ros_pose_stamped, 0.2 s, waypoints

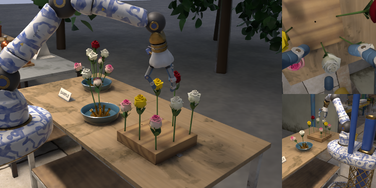R 563 -318 242, 27 0 -96, 71 -68 20, 73, tips 0 -45 146, 38 22 146, -39 22 146. Base. Camera -237 -1074 611, 62 70 -35, 75 -66 2
pose: {position: {x: 0.5626, y: -0.3183, z: 0.2419}, orientation: {x: 0.907, y: 0.398, z: 0.128, w: 0.053}}
gripper: {position: 0.0735}
thumb: {thumb_x: 0.0000, thumb_y: -0.0450, thumb_z: 0.1463}
index: {index_x: 0.0385, index_y: 0.0223, index_z: 0.1463}
middle: {middle_x: -0.0389, middle_y: 0.0222, middle_z: 0.1460}
base: {forward: 0.0000, left: 0.0000, turn_left: 0.000}

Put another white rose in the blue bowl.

pose: {position: {x: 0.5529, y: -0.3589, z: 0.2472}, orientation: {x: 0.916, y: 0.372, z: 0.144, w: 0.047}}
gripper: {position: 0.0739}
thumb: {thumb_x: 0.0000, thumb_y: -0.0452, thumb_z: 0.1463}
index: {index_x: 0.0385, index_y: 0.0226, index_z: 0.1464}
middle: {middle_x: -0.0391, middle_y: 0.0225, middle_z: 0.1460}
base: {forward: 0.0001, left: 0.0001, turn_left: 0.000}
